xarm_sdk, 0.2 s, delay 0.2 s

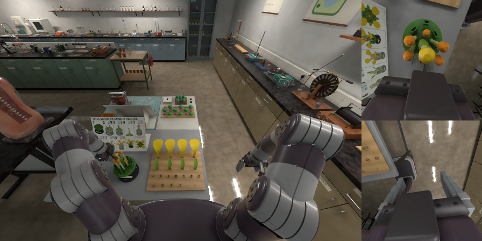R 315 -374 229, 0 0 -100, 0 -100 0, 94. L 398 423 183, 0 -20 -98, -100 0 0, 15. Base. Camera 24 1 900, 71 0 -70, 0 -100 0
right.set_servo_cartesian([315.4, -374.0, 229.4, 180.0, 0.1, 0.0])
right.set_gripper_position(850)
left.set_servo_cartesian([397.8, 422.6, 183.0, -179.9, -11.8, -89.8])
left.set_gripper_position(132)
base.move(0.0, 0.0, 0.0)

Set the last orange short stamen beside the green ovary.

right.set_servo_cartesian([315.1, -374.2, 229.4, 180.0, 0.1, 0.0])
left.set_servo_cartesian([397.6, 423.2, 172.6, -179.9, -11.9, -89.8])
left.set_gripper_position(46)
